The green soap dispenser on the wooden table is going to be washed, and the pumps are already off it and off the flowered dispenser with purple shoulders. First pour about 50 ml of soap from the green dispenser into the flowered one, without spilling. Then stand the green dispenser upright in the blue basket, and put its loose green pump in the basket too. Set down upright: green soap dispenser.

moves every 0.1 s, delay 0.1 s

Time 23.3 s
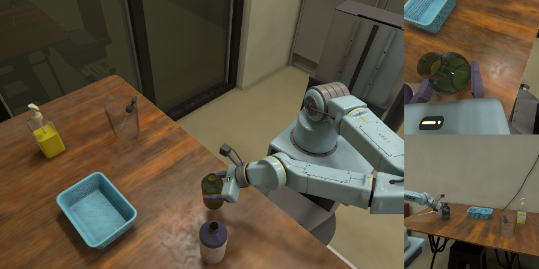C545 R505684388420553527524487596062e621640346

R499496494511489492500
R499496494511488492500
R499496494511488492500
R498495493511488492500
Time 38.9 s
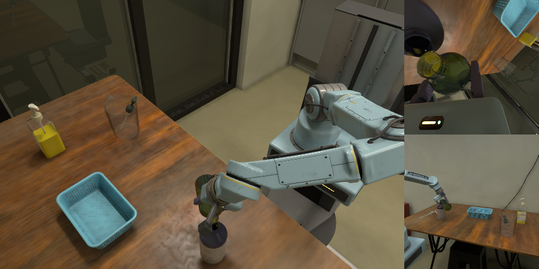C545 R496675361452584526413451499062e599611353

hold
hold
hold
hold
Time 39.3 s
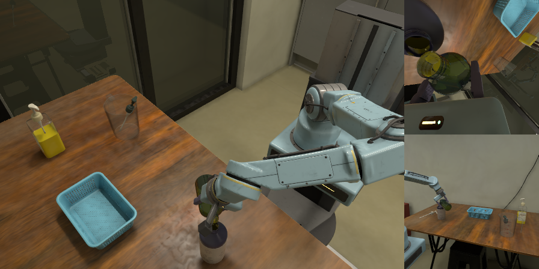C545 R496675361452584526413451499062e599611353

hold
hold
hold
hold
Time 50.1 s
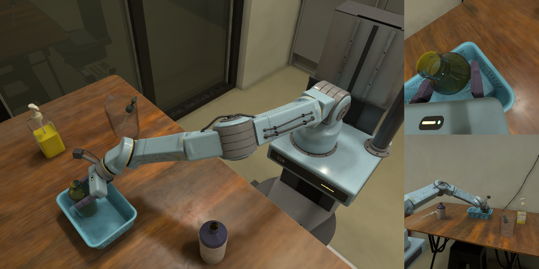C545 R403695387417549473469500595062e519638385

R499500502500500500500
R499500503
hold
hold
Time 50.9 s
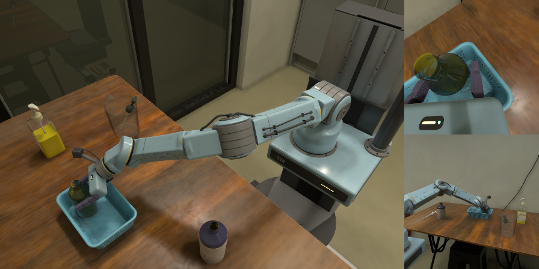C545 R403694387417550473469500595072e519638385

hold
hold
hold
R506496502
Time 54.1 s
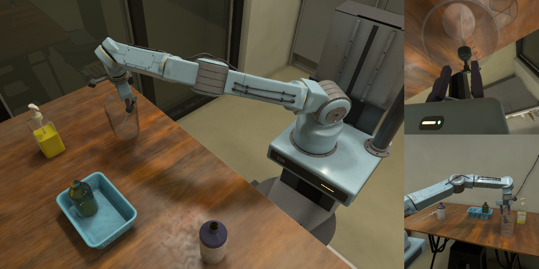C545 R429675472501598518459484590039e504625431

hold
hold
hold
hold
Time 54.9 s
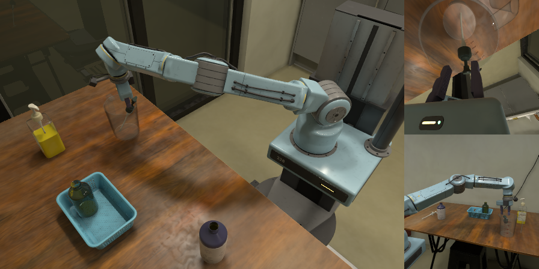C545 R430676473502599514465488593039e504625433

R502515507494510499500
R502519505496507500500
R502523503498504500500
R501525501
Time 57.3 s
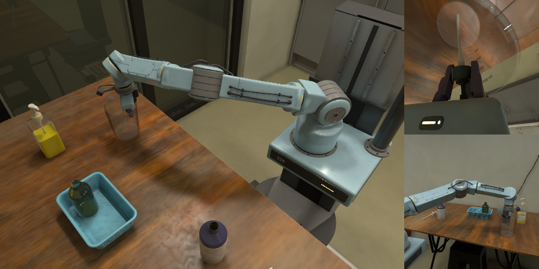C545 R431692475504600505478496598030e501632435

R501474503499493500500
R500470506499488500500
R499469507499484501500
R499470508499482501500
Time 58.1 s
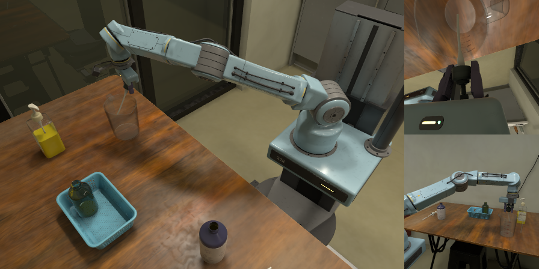C545 R431667480500600503441497580030e505620444

R498472508499482501500
R499473507498482501500
R500478503498481500500
R501485500499481500500
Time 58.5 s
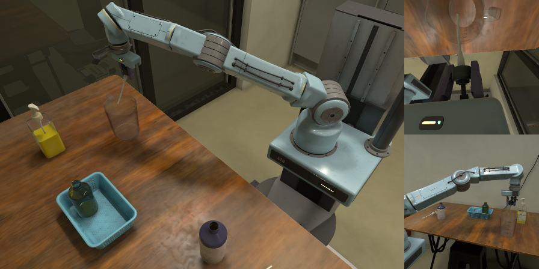C545 R430655483498600501421498561030e506618453

R503491493499481499500
R504496490499482499500
R504501488499482499500
R505501487499482498500
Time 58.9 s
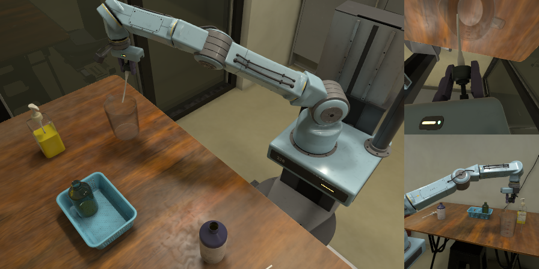C545 R432652480499600499407500536030e507616454

R505501488499482498500
R505501488498481498500
R505501487498481499500
R505500488499482499500e503494488
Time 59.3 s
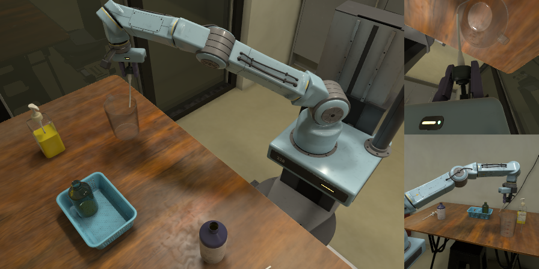C545 R434653474502600497400503508030e509613449

R505500487499482498500e502496489
R504501487499481498500
R505501489499481499500
R505501487499481499500
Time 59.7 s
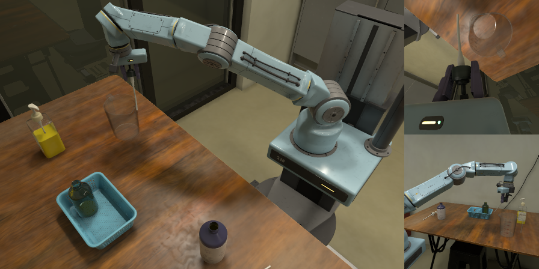C545 R436653469505600496402504480030e510610445

R505500488499482498500
R505501489499482498500
R505501488499482498500
R505500487499481499500
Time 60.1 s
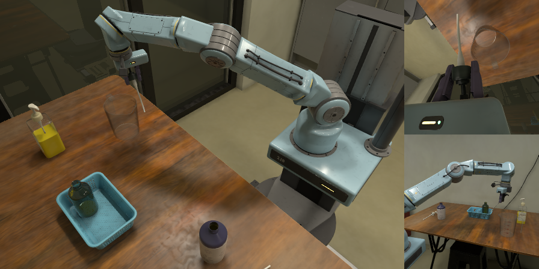C545 R438654464508600496412506453030e511607442

R505500488499482499500
R505501488498482498500
R504501488498481498500
R505501489499481499500
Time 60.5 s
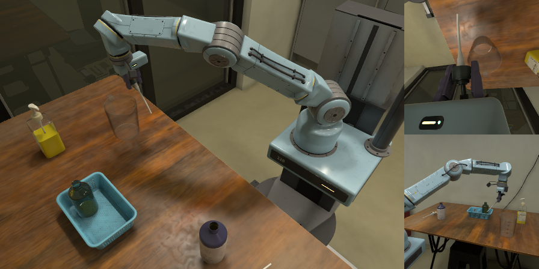C545 R440654459512599497428506431030e513605440

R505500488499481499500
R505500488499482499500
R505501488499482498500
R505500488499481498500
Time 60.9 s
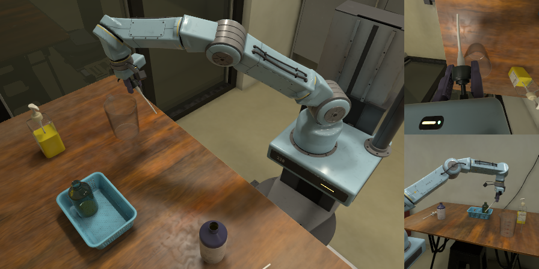C545 R442654454514599499451506413030e515602437

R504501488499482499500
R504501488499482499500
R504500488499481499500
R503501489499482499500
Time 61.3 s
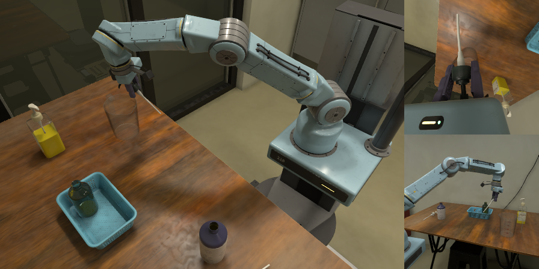C545 R444654448516599501477505403030e516600435

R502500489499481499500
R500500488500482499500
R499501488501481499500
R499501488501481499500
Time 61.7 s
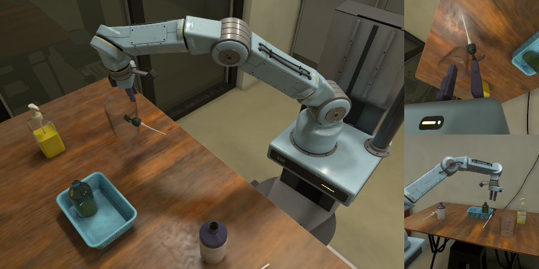C545 R445654443516599505506504400028e517599433

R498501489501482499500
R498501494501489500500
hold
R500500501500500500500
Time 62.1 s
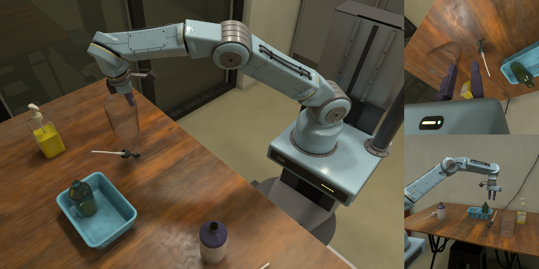C545 R444655440516598510526505404028e517600430

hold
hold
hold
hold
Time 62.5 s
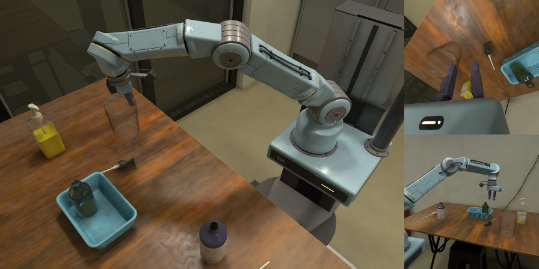C545 R444655440516598510526505404028e517600430

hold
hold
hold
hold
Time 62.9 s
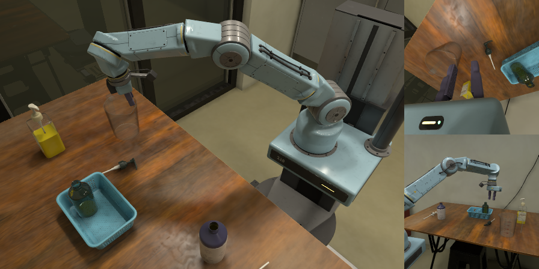C545 R444655440516598510526505404028e517600430

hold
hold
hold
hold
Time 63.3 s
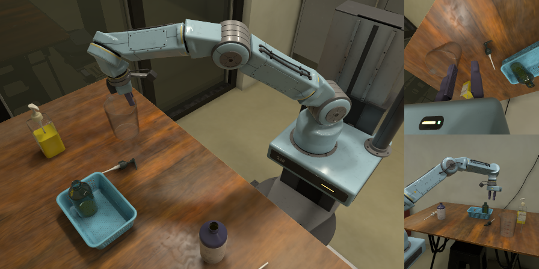C545 R444655440516598510526505404028e517600430

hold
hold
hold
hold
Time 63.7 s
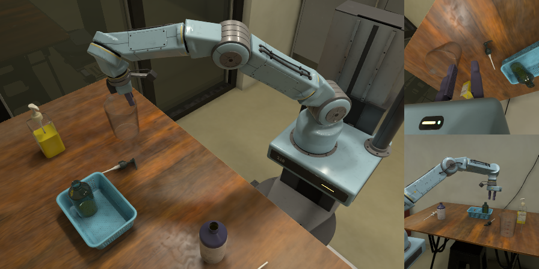C545 R444655440516598510526505404028e517600430

R498508497499499502500
R496517493497497505504
R493530487495495509500
R491539484494494512506
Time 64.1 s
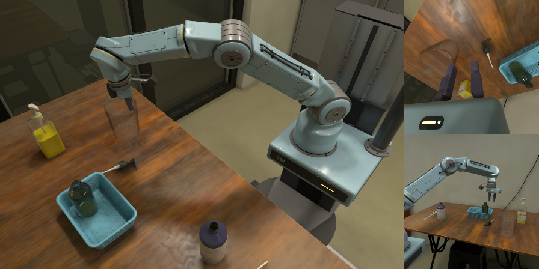C545 R443660438510599507529504404032e518599430

R490546481493494514500
R490548480492494515500
R489548480492493516500
R489548480492493516504
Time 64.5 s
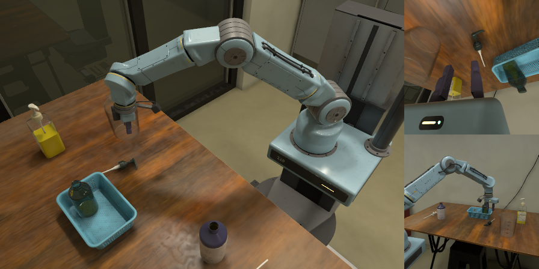C545 R438680430490599497538501407035e519598429

R491544482493494514500
R493535485495495511500
R494526489496496509500
R496517493497497506500
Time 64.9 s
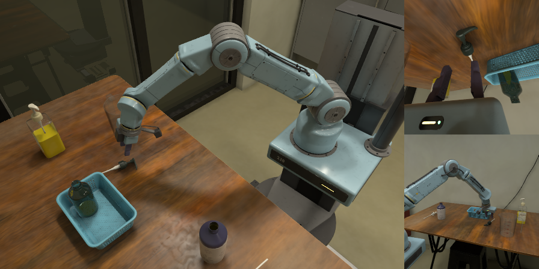C545 R435698422473595486546500411039e516602432

R498508498
R500502499499500501500
hold
hold
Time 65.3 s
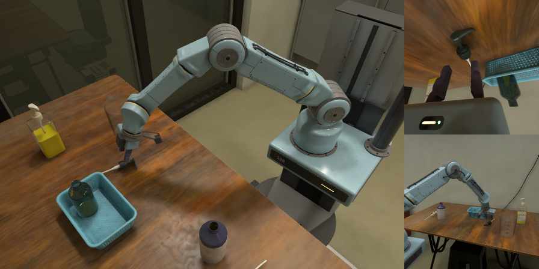C545 R434701421469594483548500412039e514604434

hold
hold
hold
hold
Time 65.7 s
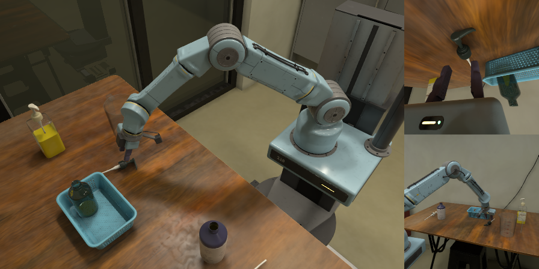C545 R434701421469594483548500412039e514603435

hold
hold
hold
hold
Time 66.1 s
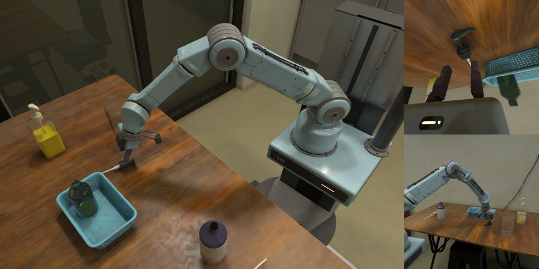C545 R434701421469594483548500412039e514603435

hold
hold
hold
hold
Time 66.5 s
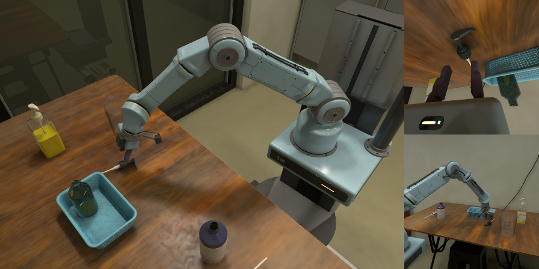C545 R434701421469594483548500412039e514603435

hold
hold
R498506499
R496512497
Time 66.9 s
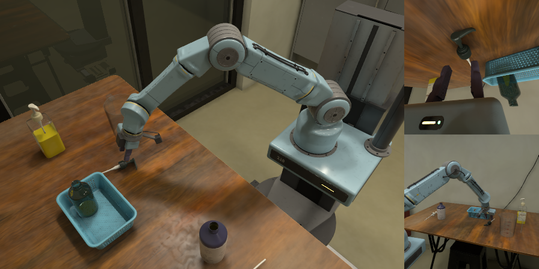C545 R434701421469594483548500412039e514603435

R494517496
R494519496
R493520495500500501500
R494519495
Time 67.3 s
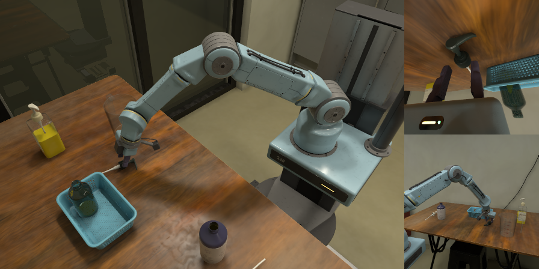C545 R431708420469594483548500412039e511609434

R495516496
R496510498499500501488
R498506500
R498501502500500500500
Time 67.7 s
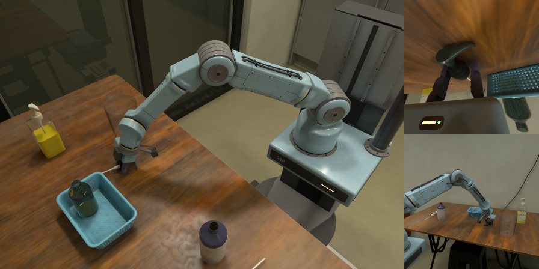C545 R429715418468593482548500412036e508615433

R499500502
R499500502500500500494
hold
hold
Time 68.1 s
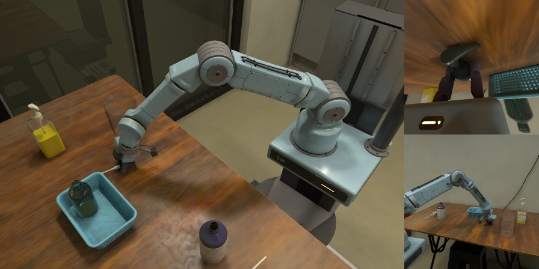C545 R429715419468593483548500412030e508615434

hold
hold
R500492500
R500483499500501499500
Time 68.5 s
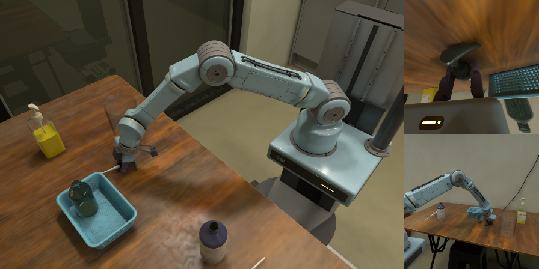C545 R429714419468593483548500412030e508615434

R499476495500505498500
R499473489499510497500
R500473485499514497500
R500474484498516496500
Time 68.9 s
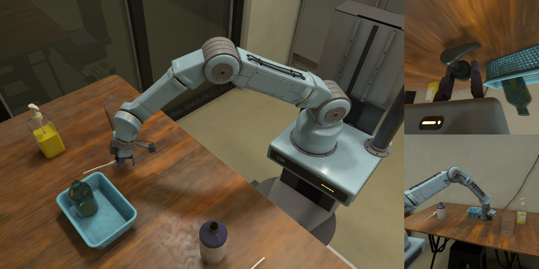C545 R428704416469594485538498408030e511611430

R499475483498517495500
R499475484498517495500
R499476484498517496500
R499478484498517496500
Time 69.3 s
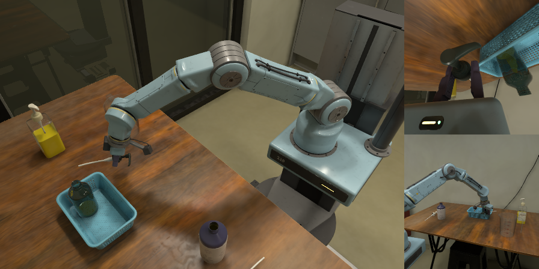C545 R428693409473596490513493401030e515608419

R499482483498517496500
R499487484497517496500
R499492484496517497500
R499496485496517498500
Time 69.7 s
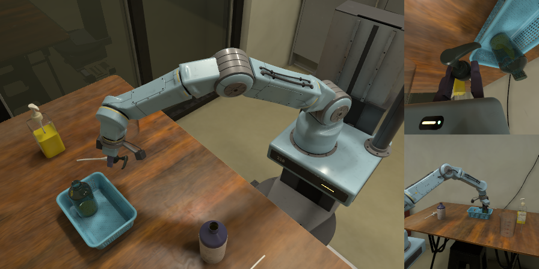C545 R428685402476597493486489402030e517608412

R499498485496517498500
R499499484495517498500
R499500484495517498500
R499500485495517498500
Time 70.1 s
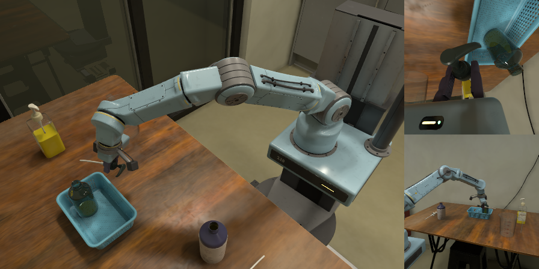C545 R428684395477597493460484410030e517611406

R499500485495517498500
R499499485495516498500
R499499485496517498500
R499500485496517498500
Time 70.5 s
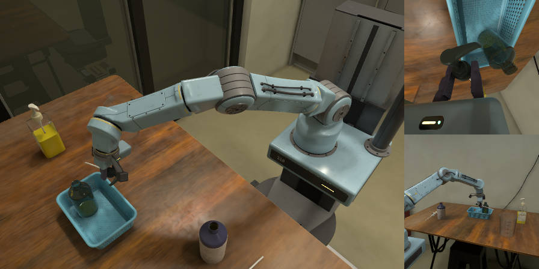C545 R427684389478597492438479424030e517615402

R499500484495517498500
R499500484495517498500
R499501483495517498500
R499502478495516499500
